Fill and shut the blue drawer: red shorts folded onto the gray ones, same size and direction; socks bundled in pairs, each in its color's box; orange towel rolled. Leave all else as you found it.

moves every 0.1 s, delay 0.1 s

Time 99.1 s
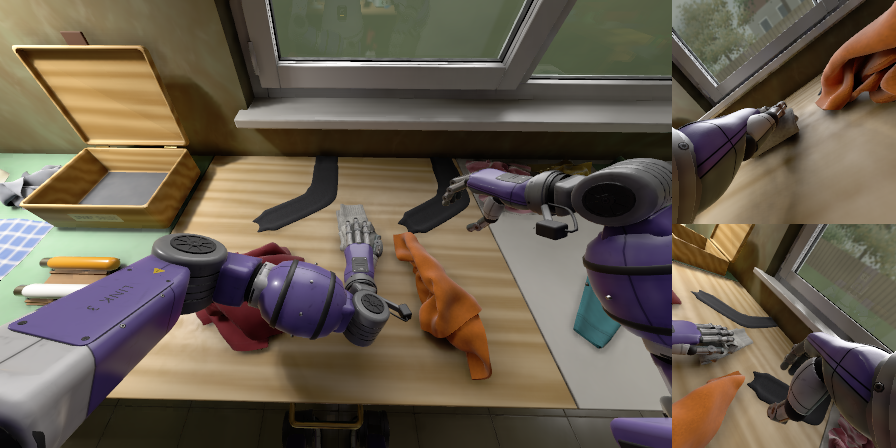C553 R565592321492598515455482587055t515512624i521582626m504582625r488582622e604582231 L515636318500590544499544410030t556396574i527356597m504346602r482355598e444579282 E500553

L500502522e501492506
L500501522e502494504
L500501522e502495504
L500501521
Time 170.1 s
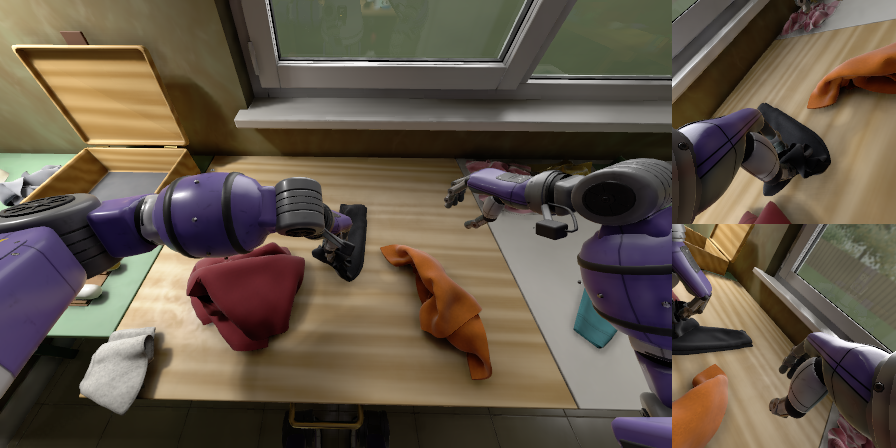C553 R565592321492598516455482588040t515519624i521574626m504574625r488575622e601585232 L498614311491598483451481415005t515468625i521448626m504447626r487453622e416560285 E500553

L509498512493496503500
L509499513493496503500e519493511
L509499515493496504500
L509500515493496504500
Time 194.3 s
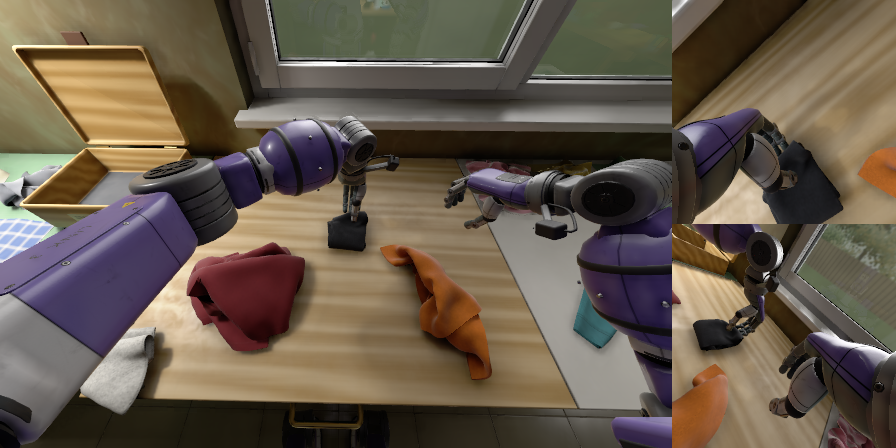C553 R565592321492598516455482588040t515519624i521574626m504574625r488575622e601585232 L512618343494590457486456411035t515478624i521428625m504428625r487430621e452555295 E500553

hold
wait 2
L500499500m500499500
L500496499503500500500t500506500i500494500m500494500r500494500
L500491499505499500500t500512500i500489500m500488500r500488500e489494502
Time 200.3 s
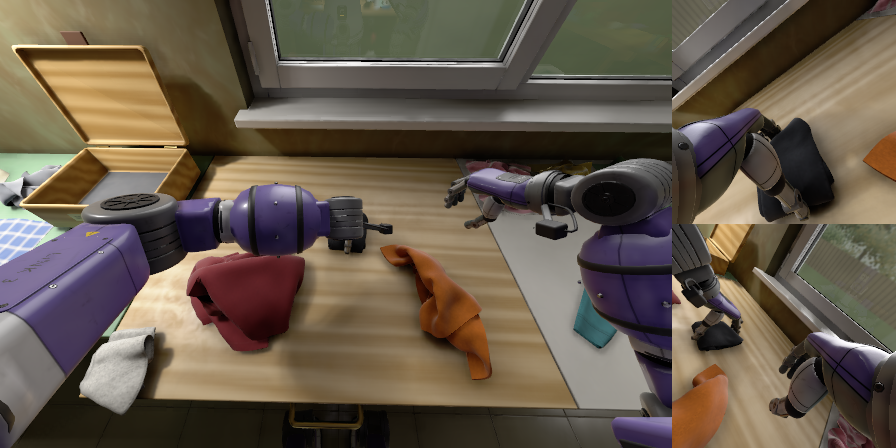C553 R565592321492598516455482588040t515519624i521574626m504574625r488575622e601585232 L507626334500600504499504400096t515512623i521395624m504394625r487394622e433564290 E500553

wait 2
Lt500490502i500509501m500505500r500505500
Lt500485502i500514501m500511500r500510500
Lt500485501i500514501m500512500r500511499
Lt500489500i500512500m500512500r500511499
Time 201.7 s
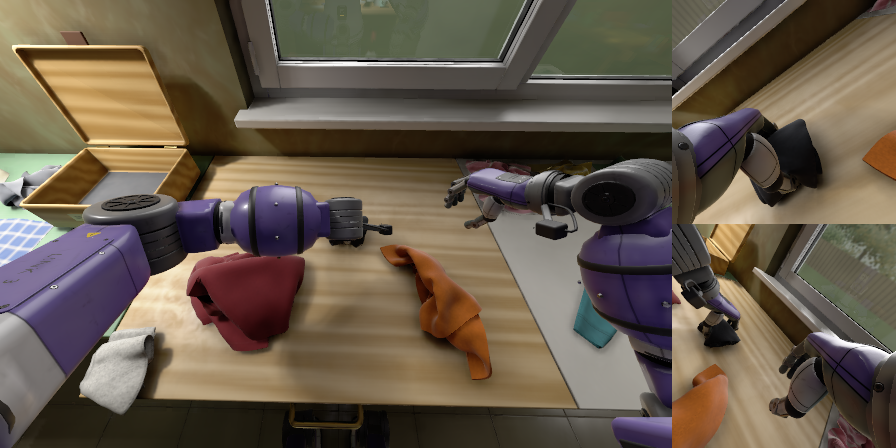C553 R565592321492598516455482588040t515519624i521574626m504574625r488575622e601585232 L507626334500600504499504400039t515481625i521428626m504427626r487426621e433565289 E500553

Lt500492498i500506499m500502499r500507500
Lt500491498i500506499m500502499
hold
Li500503500m500502500r500502500
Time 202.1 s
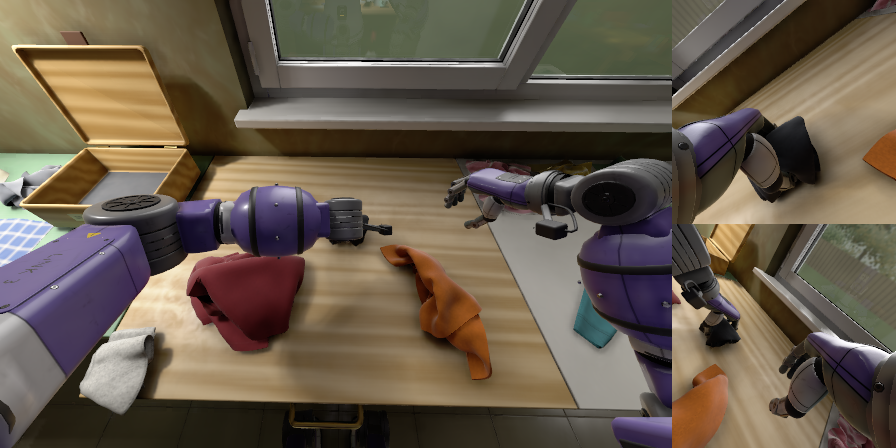C553 R565592321492598516455482588040t515519624i521574626m504574625r488575622e601585232 L507626334500600504499504400029t515475623i521433625m504429625r487434622e433565289 E500553

Lt500498500
Lt500499500r500502500
Lm500501500r500502500
L500495500t500500501i500501500r500502500
L500486500t500501500
L500479500
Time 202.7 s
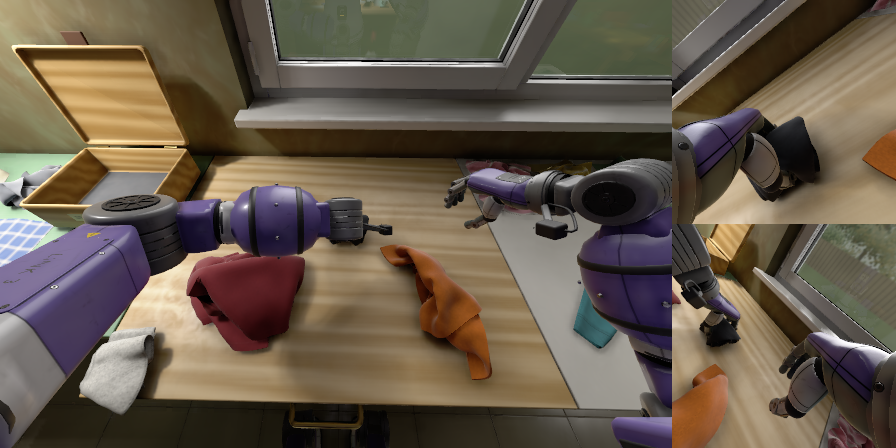C553 R565592321492598516455482588040t515519624i521574626m504574625r488575622e601585232 L507626334500600504499504400027t515475624i521434625m504431625r487436622e433564289 E500553

L500477500r500502500
L500477501t500499500e498487505
L500478501e498486505
L500481500
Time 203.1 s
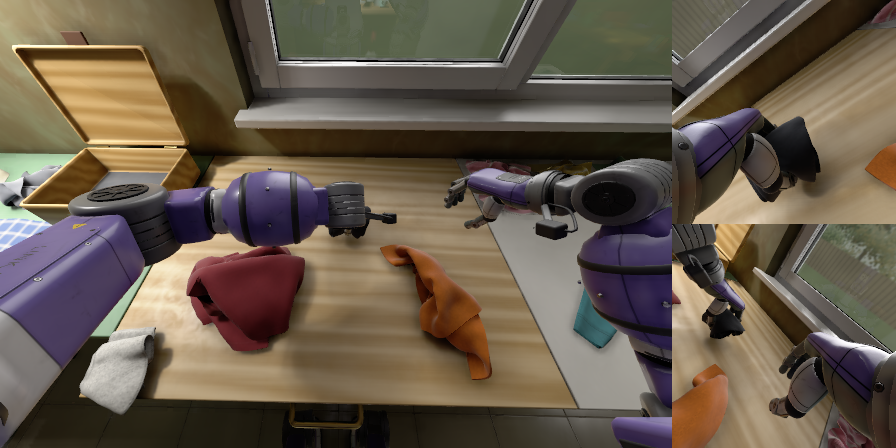C553 R565592321492598516455482588040t515519624i521574626m504574625r488575622e601585232 L507616334501600504499504400029t515476624i521434625m504431625r487438622e432560291 E500553

Lt500499500
L500498500
hold
hold
hold
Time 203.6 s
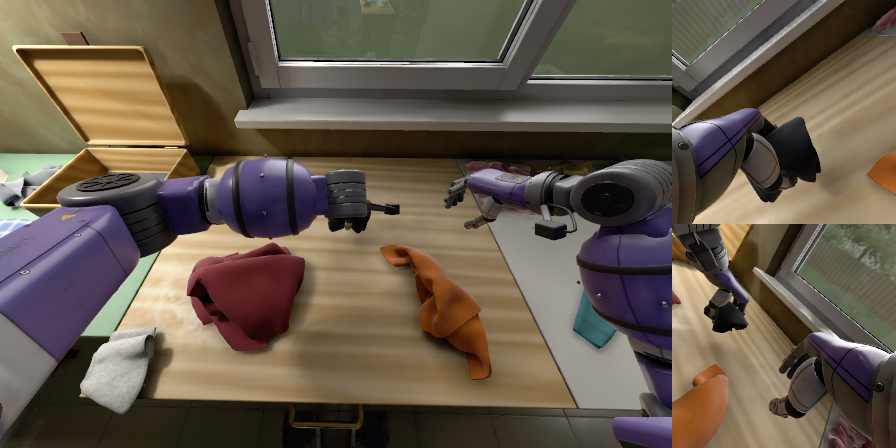C553 R565592321492598516455482588040t515519624i521574626m504574625r488575622e601585232 L507611334500600504499504400029t515477624i521434625m504431625r487438622e432558292 E500553

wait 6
L490493501
L480486502500501500500
L472481502500502500500
L466479501
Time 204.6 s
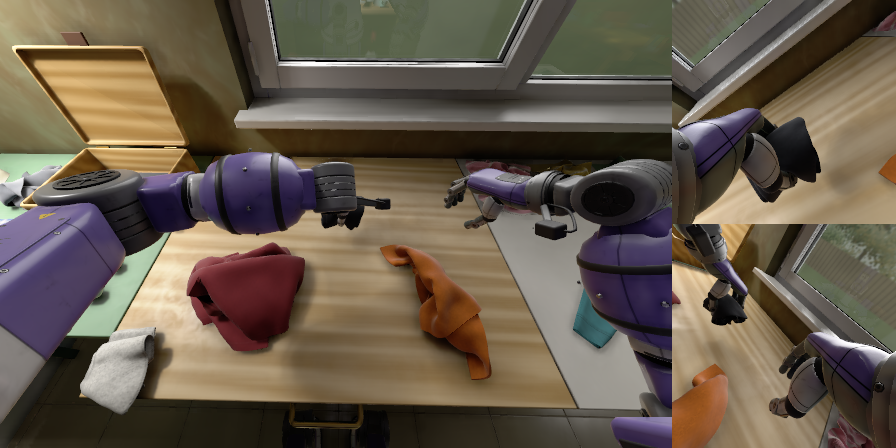C553 R565592321492598516455482588040t515519624i521574626m504574625r488575622e601585232 L501608335500600504498504400029t515477624i521434625m504431625r487438622e428556292 E500553

L464478501500502500500e465482490
L464478501
L464481500499502500500
L463483500499502500500
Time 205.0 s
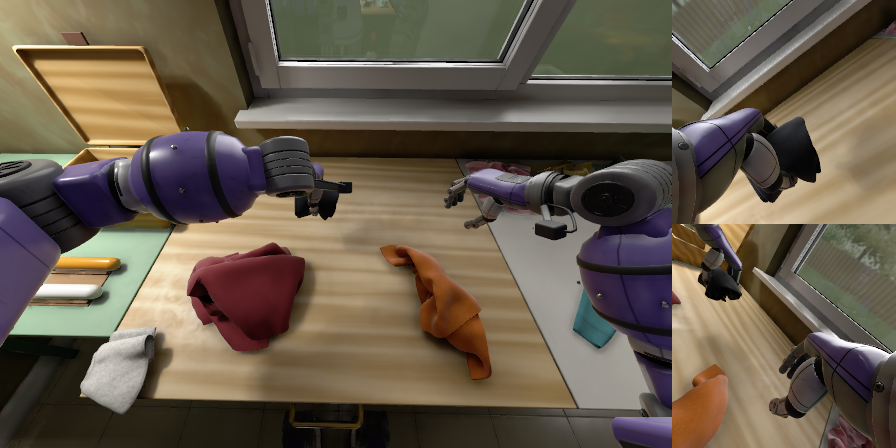C553 R565593321492598516455482588040t515519624i521574626m504574625r488575622e601585232 L485598335501600504495504400029t515477624i521434625m504431625r487438622e413550287 E500553

L463486499500502500500
L463488499500502500500e470487479
L464491499500502500500e473487478
L463493498500502501500
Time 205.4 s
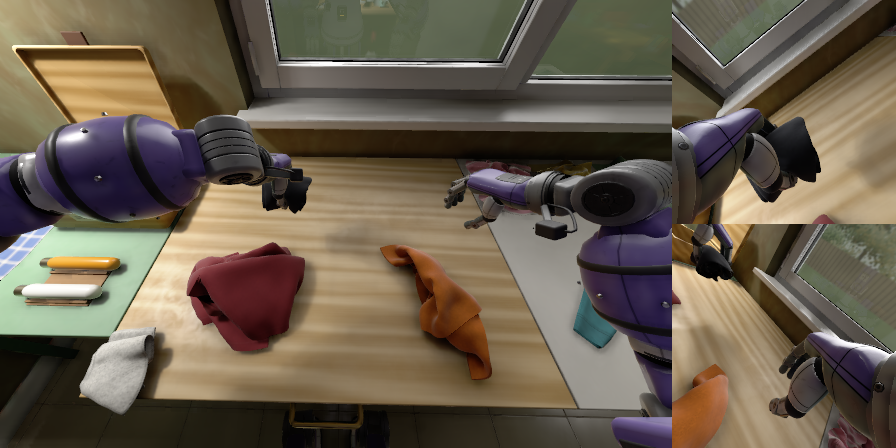C553 R565592321492598516455482588040t515519624i521574626m504574625r488575622e601585232 L469592335501600504492504400029t515477624i521434625m504431625r487438622e399544279 E500553

L462496498
L461500497
L459501495
L458502493
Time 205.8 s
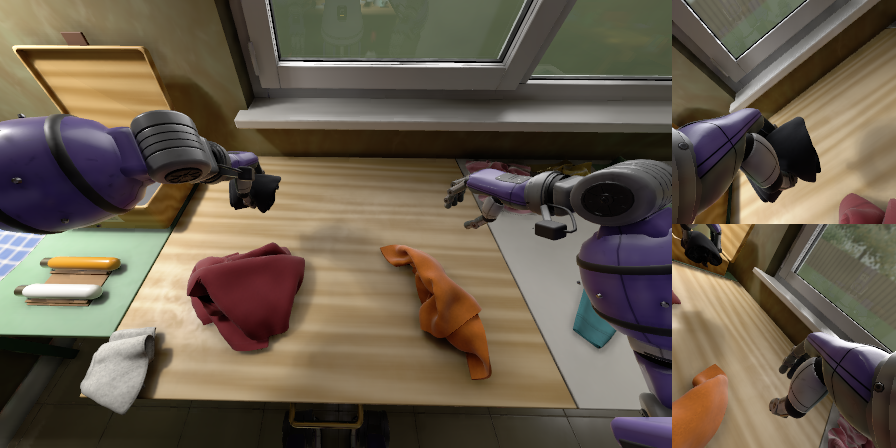C553 R565593321492598516455482588040t515519624i521574626m504574625r488575622e601585232 L452591334500600504491504401029t515477624i521434625m504431625r487438622e388541267 E500553

L458503491
L456504489
L458504487
L457505486
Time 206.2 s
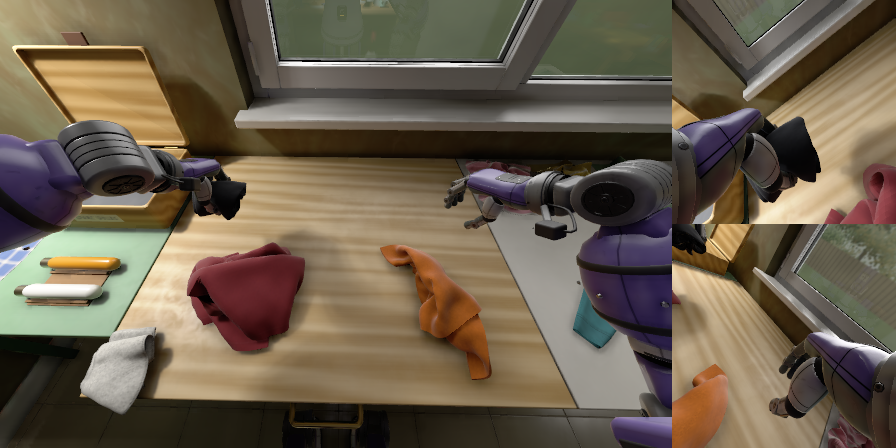C553 R565593321492598516455482588040t515519624i521574626m504574625r488575622e601585232 L434593330500600504490504401029t515477624i521434625m504431625r487438622e379538252 E500553

L460505485
L460506484
L463506483
L466507482
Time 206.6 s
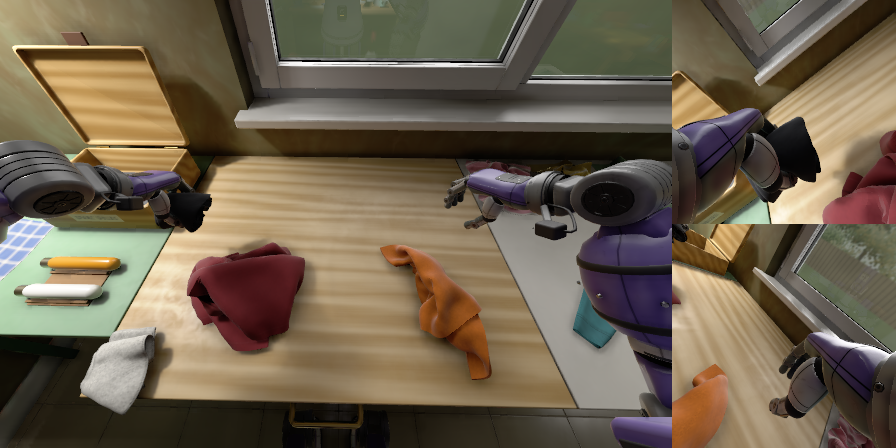C553 R565593321492598516455482588040t515519624i521574626m504574625r488575622e601585232 L416595323500600504491504401029t515477624i521434625m504431625r487438622e374534236 E500553

L471508482
L474509482
L478510480499499500500
Re501500500 L481513476499498500500e500495476
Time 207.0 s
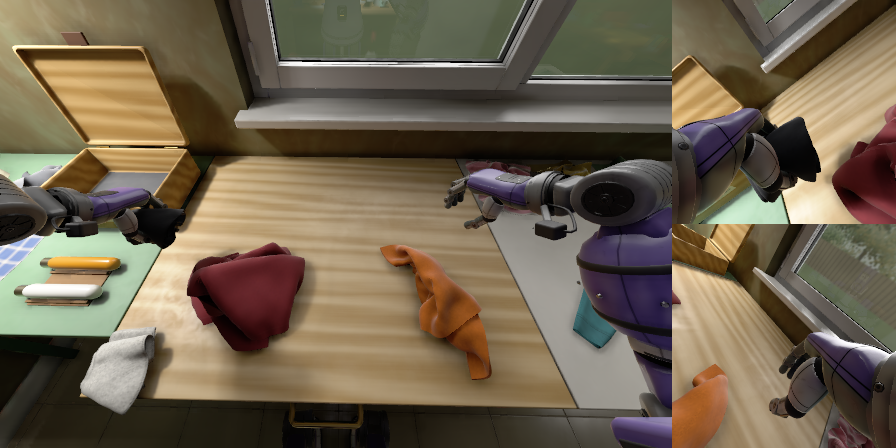C553 R565593321492598516455482588040t515519624i521574626m504574625r488575622e601585232 L403598315500600504491504401029t515477624i521434625m504431625r487438622e372530225 E500553

L483518471500498500500
L485522467500497500500
L488527466500497500500
L491529471500497500500
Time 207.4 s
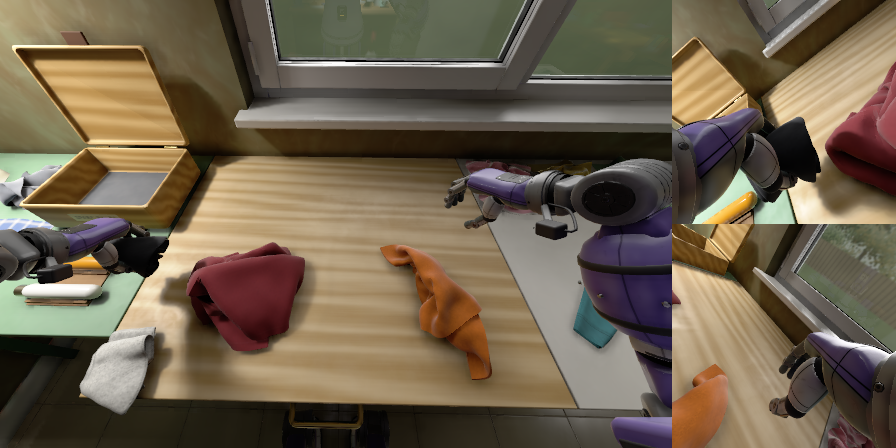C553 R565592321492598516455482588040t515519624i521574626m504574625r488575622e601585232 L396607302500600503495503400029t515477624i521434625m504431625r487438622e372527214 E500553

L495533477
L498533485500498500500
L500529492500498500500
L500522496
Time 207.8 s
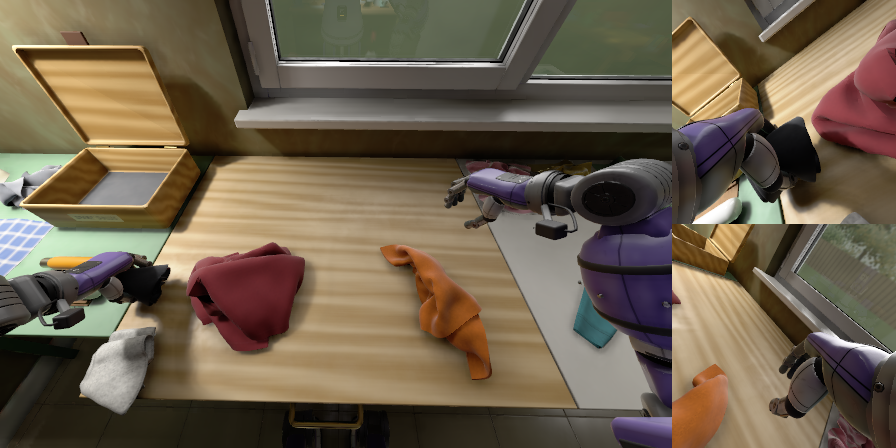C553 R565592321492598516455482588040t515519624i521574626m504574625r488575622e601585232 L394621293500600504498504400029t515477624i521434625m504431625r487438622e373528211 E500553

L500511499
L500503500
hold
L500500500
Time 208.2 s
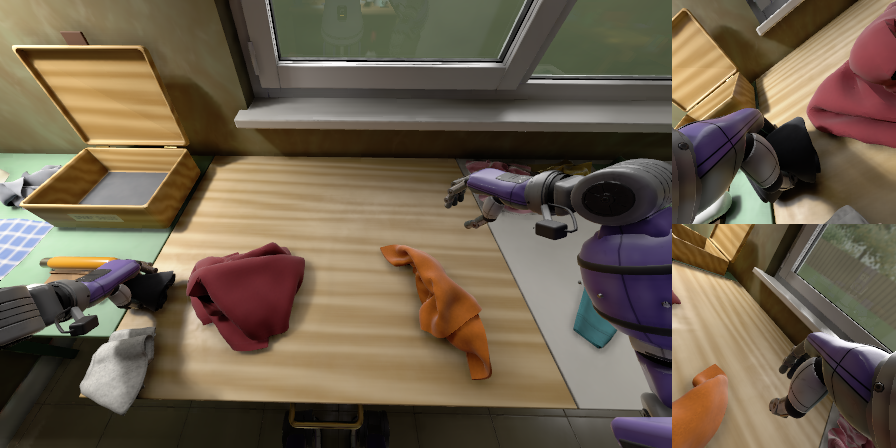C553 R565592321492598516455482588040t515519624i521574626m504574625r488575622e601585232 L394625293500600504498504400029t515477624i521434625m504431625r487438622e372530213 E500553

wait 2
Lt500500501i500499500r500499500
Lt500507501i500491501m500492501r500490501
Lt500518501i500478502m500482502r500476501
Lt500524500i500473500m500476501r500471500
Lt500518499i500480499m500482500
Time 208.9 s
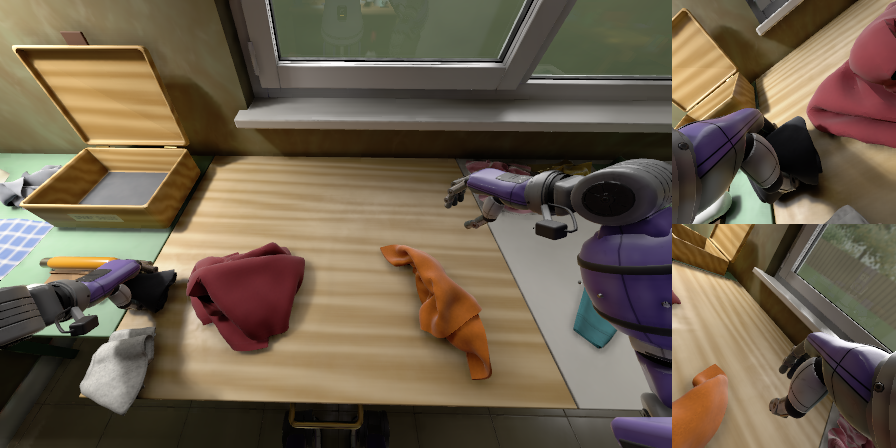C553 R565592321492598516455482588040t515519624i521574626m504574625r488575622e601585232 L394625293500600503498503400047t515485625i521423627m504422626r487426623e372530213 E500553

Lm500490499r500488498
Lm500496499
hold
hold
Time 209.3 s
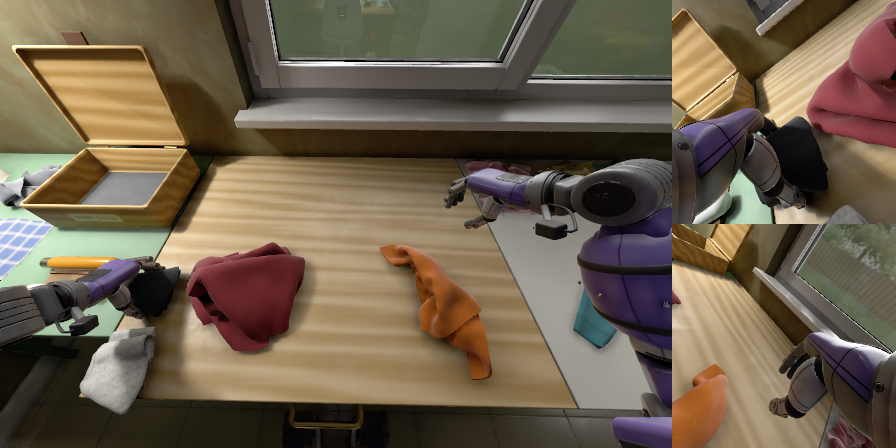C553 R565592321492598516455482588040t515519624i521574626m504574625r488575622e601585232 L394625293500600503498503400084t515502625i521403626m504404626r487404621e372530213 E500553

L500492500
L500482500
L500474501
L500470503498501500500e502489489
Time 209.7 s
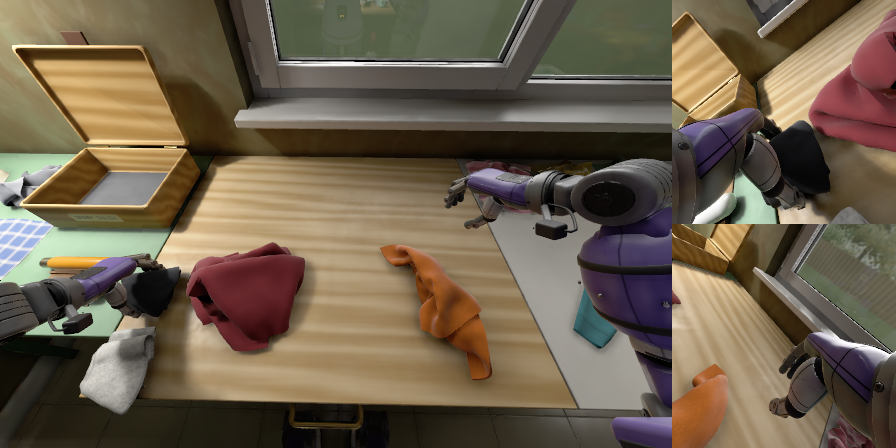C553 R565592321492598516455482588040t515519624i521574626m504574625r488575622e601585232 L394621293500600504498504400085t515503624i521403626m504403625r487403621e373528211 E500553

L498469508495503500500
L498470512493505500500
L499476512493505500500
L500483510496504500500
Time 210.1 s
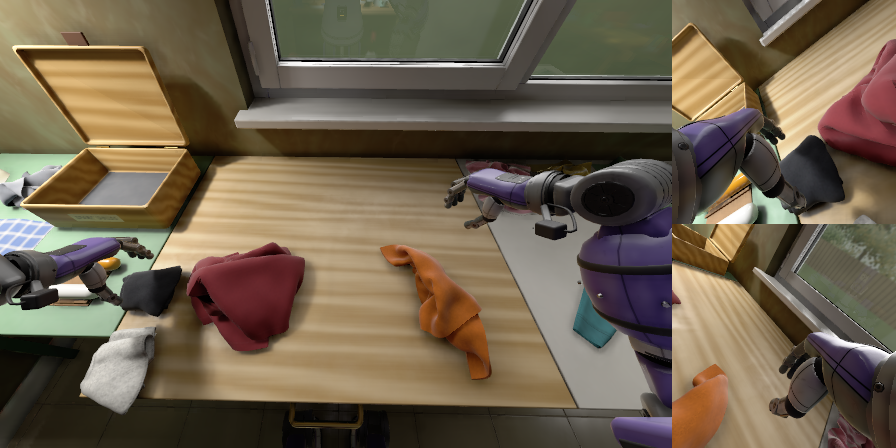C553 R565592321492598516455482588040t515519624i521574626m504574625r488575622e601585232 L393608296499600497494497400085t515503624i521403626m504403625r487403621e373523210 E500553

L500491506498503500500
hold
hold
hold
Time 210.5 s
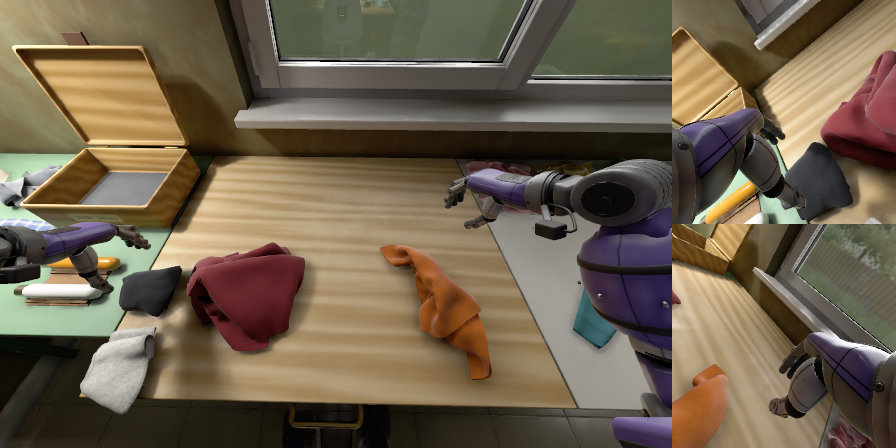C553 R565592321492598516455482588040t515519624i521574626m504574625r488575622e601585232 L393604298499600493490493401085t515503624i521403626m504403625r487403621e373523212 E500553

hold
B499500500
B491497500
B477492500
R501499497500500500500 B463487500
R502498495 B455483500
